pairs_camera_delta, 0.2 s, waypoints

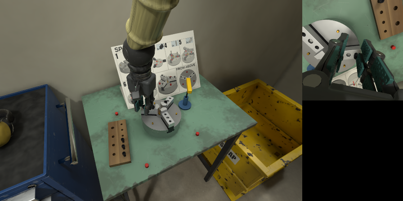R -28 21 586, 2 69 73, -89 -32 33, 28. Camera 582, -4 -70 -71

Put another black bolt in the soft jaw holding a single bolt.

position x=-43 y=+33 z=-10 rotation rx=-0.4 ry=-2.5 rz=-3.2
